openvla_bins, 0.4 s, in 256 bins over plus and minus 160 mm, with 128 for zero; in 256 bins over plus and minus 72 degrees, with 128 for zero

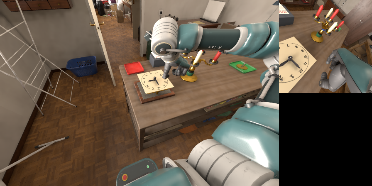R 152 -79 452, 0 64 77, 86 -40 32, 15, tips 17 26 106, 17 68 107, 6 44 74, -10 40 66, -21 39 60. Base. Head -20 50. Camera 1353, 0 -64 -77

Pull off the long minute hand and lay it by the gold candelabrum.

123 124 139 128 159 165 41 128 128 128 128 128 128 128 128 128 128 128 128 128 128 128 128 128 128 128 128
